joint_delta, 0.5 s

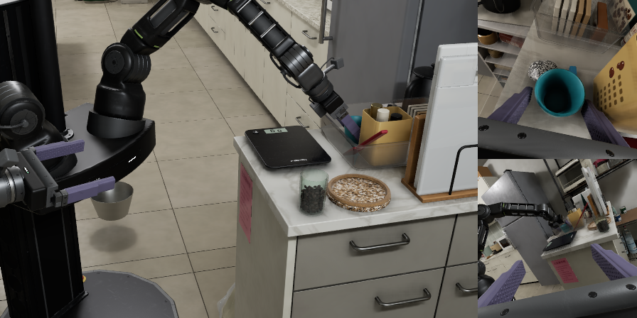R joints -64 -63 -83 109 5 75 101, 393 -314 1083, 34 94 -7, 90 -35 -26, 110. L joints 4 31 4 91 105 -47 88, 675 361 968, 46 47 -75, 71 -71 -1, 83. Torso joints 531. Camera 1137 -1082 1636, -43 78 -46, 87 50 2

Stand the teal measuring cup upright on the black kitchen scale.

L521510502472508521459500
